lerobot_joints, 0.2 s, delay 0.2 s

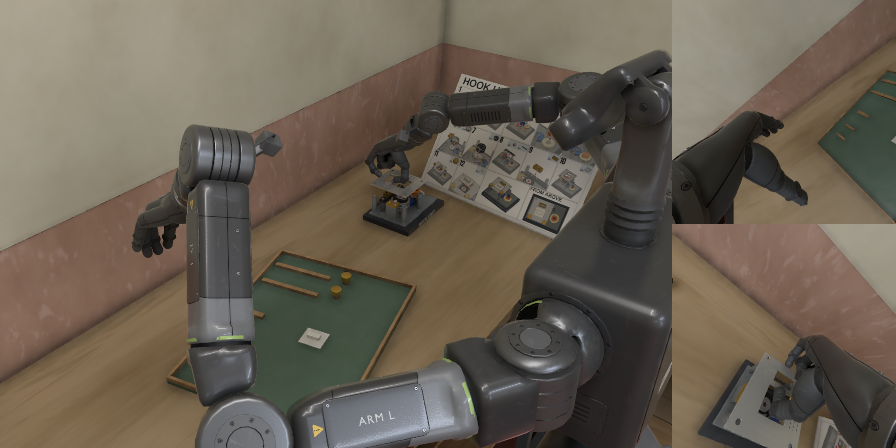R joints 107 52 -117 78 85 -44 29, 620 -354 96, 0 0 -100, 100 4 0, 21, tips 17 21 108, 17 70 108, 6 45 63, -10 43 56, -22 42 51. L joints 88 57 -41 101 71 -105 33, 480 332 326, 0 0 -100, -100 0 0, 96, tips 15 12 123, 21 -106 124, 4 -106 125, -13 -107 122, -28 -104 102. Torso joints 288. Base. Camera -126 750 845, 53 -65 -55, -78 -63 -1
{"right_j1.pos": 107.3, "right_j2.pos": 51.9, "right_j3.pos": -116.5, "right_j4.pos": 78.0, "right_j5.pos": 85.0, "right_j6.pos": -43.6, "right_j7.pos": 29.1, "right_grip.pos": 22, "right_thumb_x.pos": 17.1, "right_thumb_y.pos": 21.2, "right_thumb_z.pos": 107.6, "right_index_x.pos": 17.1, "right_index_y.pos": 69.9, "right_index_z.pos": 107.8, "right_middle_x.pos": 6.2, "right_middle_y.pos": 44.9, "right_middle_z.pos": 63.4, "right_ring_x.pos": -10.5, "right_ring_y.pos": 42.9, "right_ring_z.pos": 56.3, "right_little_x.pos": -22.0, "right_little_y.pos": 41.7, "right_little_z.pos": 51.1, "left_j1.pos": 88.3, "left_j2.pos": 57.0, "left_j3.pos": -41.5, "left_j4.pos": 101.5, "left_j5.pos": 71.2, "left_j6.pos": -105.2, "left_j7.pos": 32.7, "left_grip.pos": 100, "left_thumb_x.pos": 15.1, "left_thumb_y.pos": 12.0, "left_thumb_z.pos": 123.1, "left_index_x.pos": 21.1, "left_index_y.pos": -105.7, "left_index_z.pos": 124.2, "left_middle_x.pos": 4.0, "left_middle_y.pos": -106.2, "left_middle_z.pos": 125.3, "left_ring_x.pos": -12.5, "left_ring_y.pos": -106.9, "left_ring_z.pos": 121.5, "left_little_x.pos": -28.1, "left_little_y.pos": -104.4, "left_little_z.pos": 102.2, "t1.pos": 287.9, "forward.pos": 0.0, "left.pos": 0.0, "turn_left.pos": 0.0}

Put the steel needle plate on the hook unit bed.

{"right_j1.pos": 106.0, "right_j2.pos": 51.9, "right_j3.pos": -117.0, "right_j4.pos": 77.7, "right_j5.pos": 84.4, "right_j6.pos": -42.2, "right_j7.pos": 29.4, "right_grip.pos": 6, "right_thumb_x.pos": 17.4, "right_thumb_y.pos": 38.2, "right_thumb_z.pos": 100.6, "right_index_x.pos": 19.8, "right_index_y.pos": 53.9, "right_index_z.pos": 100.8, "right_middle_x.pos": 6.2, "right_middle_y.pos": 45.1, "right_middle_z.pos": 64.1, "right_ring_x.pos": -10.7, "right_ring_y.pos": 43.1, "right_ring_z.pos": 56.2, "right_little_x.pos": -21.3, "right_little_y.pos": 41.9, "right_little_z.pos": 51.8, "left_j1.pos": 88.3, "left_j2.pos": 57.1, "left_j3.pos": -41.5, "left_j4.pos": 101.6, "left_j5.pos": 71.2, "left_j6.pos": -105.3, "left_j7.pos": 32.7, "left_grip.pos": 100, "left_thumb_x.pos": 15.1, "left_thumb_y.pos": 12.0, "left_thumb_z.pos": 123.1, "left_index_x.pos": 21.1, "left_index_y.pos": -105.7, "left_index_z.pos": 124.2, "left_middle_x.pos": 4.0, "left_middle_y.pos": -106.2, "left_middle_z.pos": 125.3, "left_ring_x.pos": -12.5, "left_ring_y.pos": -106.9, "left_ring_z.pos": 121.5, "left_little_x.pos": -28.1, "left_little_y.pos": -104.4, "left_little_z.pos": 102.2, "t1.pos": 287.7, "forward.pos": 0.0, "left.pos": -0.1, "turn_left.pos": 0.0}
